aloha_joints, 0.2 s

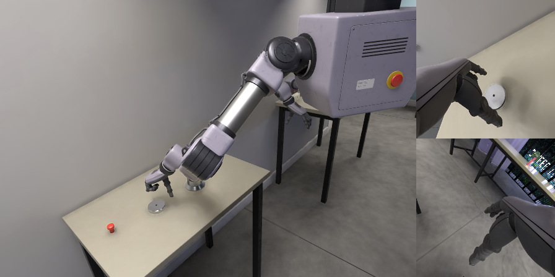R joints 55 -7 25 149 101 -49, 587 -185 134, 6 1 -100, -56 -82 -4, 96, tips 15 -12 123, 26 105 124, 5 106 125, -16 106 122, -40 102 103. L joints -32 47 92 -1 -54 89, 275 630 75, -5 7 -100, -48 -88 -4, 72, tips 15 12 123, 26 -105 125, 5 -43 74, -11 -40 66, -27 -38 59. Torso joints 645. Base. Camera -656 560 763, 88 -16 -45, -21 -97 -8
[-0.556, 0.820, 1.602, -0.017, -0.937, 1.547, 0.75, 0.015, 0.012, 0.123, 0.026, -0.105, 0.125, 0.005, -0.043, 0.074, -0.011, -0.040, 0.066, -0.027, -0.038, 0.059, 0.952, -0.119, 0.442, 2.592, 1.767, -0.852, 1.00, 0.015, -0.012, 0.123, 0.026, 0.105, 0.124, 0.005, 0.106, 0.125, -0.016, 0.106, 0.122, -0.040, 0.102, 0.103, 0.645, 0.000, 0.000, 0.000]

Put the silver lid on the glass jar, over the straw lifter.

[-0.556, 0.832, 1.525, 0.039, -0.836, 1.592, 0.74, 0.016, 0.012, 0.123, 0.026, -0.105, 0.125, 0.005, -0.043, 0.074, -0.011, -0.040, 0.066, -0.027, -0.038, 0.059, 0.953, -0.119, 0.439, 2.592, 1.766, -0.851, 1.00, 0.015, -0.012, 0.123, 0.026, 0.105, 0.124, 0.005, 0.106, 0.125, -0.016, 0.106, 0.122, -0.040, 0.102, 0.103, 0.645, 0.000, 0.000, 0.000]
